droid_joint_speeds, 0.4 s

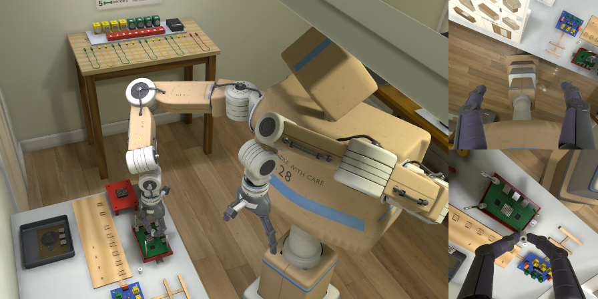R joints 82 62 -113 113 -63 -16 38, 288 -392 942, 0 -1 -100, -17 99 -1, 7, tips 0 -12 145, 0 12 146. L joints 129 -12 -95 91 -75 38 -74, 284 -21 1233, 0 0 -100, 0 -100 0, 126, tips 0 75 146, 0 -74 147. Torso joints 663. Base. Camera 915 409 2095, -60 -50 -62, -67 74 5

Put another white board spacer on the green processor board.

[-0.05, 0.07, -0.09, 0.38, 0.04, -0.25, -0.59, 1.00, 0.000, 0.000, 0.000, 0.000, 0.000, 0.000, 0.00, 0.00, 0.00, -0.01, 0.00, 0.00, -0.01, 0.00, 0.000, 0.000, 0.000, 0.000, 0.000, 0.000, 0.000, 0.000, 0.000, 0.000]
